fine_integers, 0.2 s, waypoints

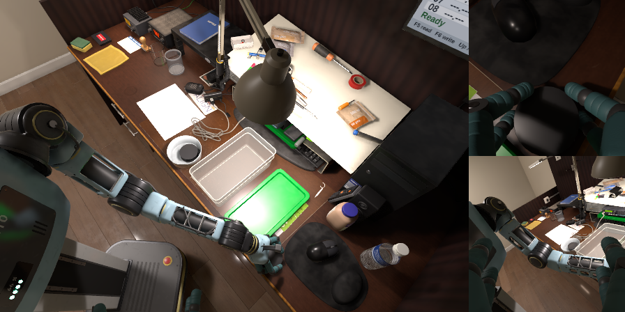R 382 -64 473, -28 94 -19, 90 20 -38, 112, tips 19 -66 131, 19 66 131, -19 66 131, -19 -66 131. L 630 88 32, 63 -10 -77, -15 -99 0, 31, tips 19 26 129, 19 -21 129, -19 -40 131, -19 39 131. Camera 507 -47 900, -4 51 -86, 100 6 -1
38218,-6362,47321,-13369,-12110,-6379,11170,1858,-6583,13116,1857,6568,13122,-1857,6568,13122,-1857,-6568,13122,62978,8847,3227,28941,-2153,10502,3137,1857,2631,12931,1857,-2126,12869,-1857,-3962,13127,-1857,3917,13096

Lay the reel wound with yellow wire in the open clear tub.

38154,-6356,47347,-13370,-12134,-6389,11170,1858,-6583,13117,1857,6567,13123,-1857,6567,13123,-1857,-6567,13123,61974,9901,6142,29121,-1832,10582,943,1857,1869,12714,1857,-826,12469,-1857,-862,12427,-1857,860,12412
